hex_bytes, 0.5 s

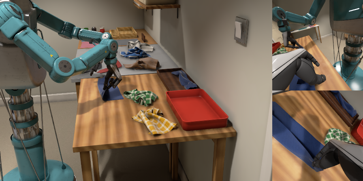R -168 551 1446, -55 83 -12, 81 56 15, 0, tips 13 38 126, 17 50 125, 6 45 63. L -278 540 1688, -47 88 -6, -12 0 99, 20, tips 15 -22 125, 15 -72 125, 6 -43 74. Base. Camera 603, -1 37 93, 100 3 0

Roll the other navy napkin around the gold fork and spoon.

8018657E69538087D0FFF800800800800800800800800800800800800800800800C9C800800800800800800800800800800800800
